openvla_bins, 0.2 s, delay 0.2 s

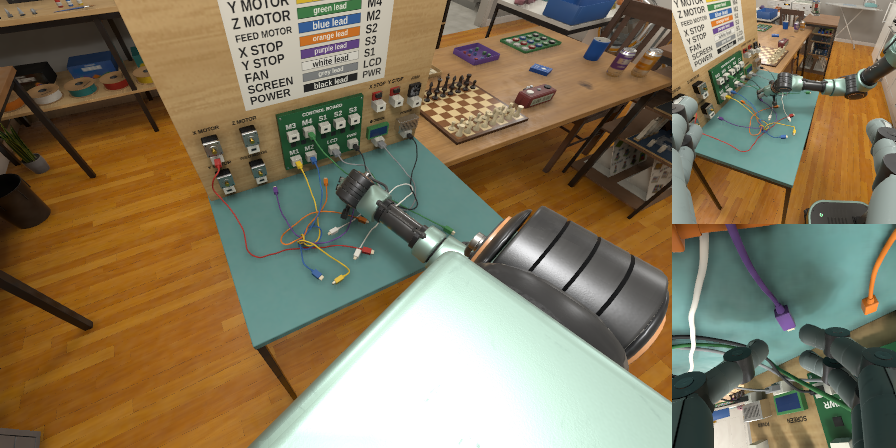R 59 -104 894, 6 -12 99, -94 -35 2, 23, tips 0 -21 146, 12 20 147, -12 20 147. L -352 30 221, 70 -33 63, 68 57 -46, 126, tips 0 75 145, 12 -74 147, -12 -74 147. Base. Camera 686, 0 -62 -78

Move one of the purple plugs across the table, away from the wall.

128 130 137 129 129 129 47 128 128 128 128 128 128 128 128 128 128 128 128 128 128 128 255 128 128 128 128 128 128 128 128 128 128 128 128
